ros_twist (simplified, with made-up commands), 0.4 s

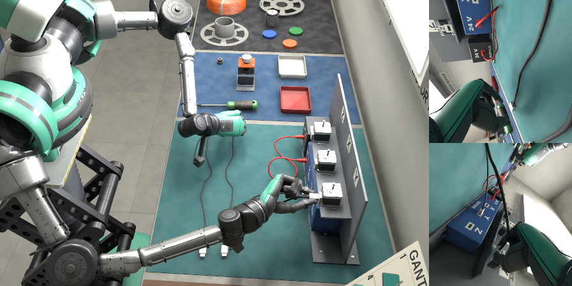R 670 -147 1004, 99 9 -10, -8 100 4, 0, tips 16 38 123, 16 61 125, 7 45 63, -10 43 56, -22 42 51. L 474 214 899, 1 81 -59, -100 0 -1, 14, tips 15 -26 124, 15 -67 125, 7 -44 75, -10 -40 66, -21 -39 60. Base. Camera 499 -865 1840, -6 73 -68, 100 7 0

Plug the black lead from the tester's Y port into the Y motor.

right_twist: {linear: {x: -0.020, y: 0.002, z: 0.000}, angular: {x: 0.00, y: 0.00, z: 0.01}}
right_gripper: {position: 0.000}
right_thumb: {thumb_x: 0.000, thumb_y: 0.000, thumb_z: 0.000}
right_index: {index_x: 0.000, index_y: 0.000, index_z: 0.000}
right_middle: {middle_x: 0.000, middle_y: 0.000, middle_z: 0.000}
right_ring: {ring_x: 0.000, ring_y: 0.000, ring_z: 0.000}
right_little: {little_x: 0.000, little_y: 0.000, little_z: 0.000}
left_twist: {linear: {x: 0.000, y: 0.000, z: 0.000}, angular: {x: 0.00, y: 0.00, z: 0.00}}
left_gripper: {position: 0.014}
left_thumb: {thumb_x: 0.000, thumb_y: 0.000, thumb_z: 0.000}
left_index: {index_x: 0.000, index_y: 0.000, index_z: 0.000}
left_middle: {middle_x: 0.000, middle_y: 0.000, middle_z: 0.000}
left_ring: {ring_x: 0.000, ring_y: 0.000, ring_z: 0.000}
left_little: {little_x: 0.000, little_y: 0.000, little_z: 0.000}
cmd_vel: {linear: {x: 0.001, y: 0.000}, angular: {z: 0.001}}
